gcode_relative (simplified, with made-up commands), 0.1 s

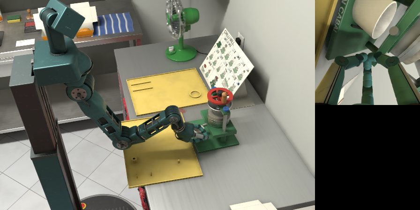R 609 -47 71, 85 3 -53, 53 2 85, 0, tips 0 -8 152, 7 4 152, -6 4 152. Base. Camera 179 -1266 1356, 13 75 -64, 98 -20 -4

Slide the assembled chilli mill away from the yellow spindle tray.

G91 G1 X3.8 Y-0.1 Z-2.5
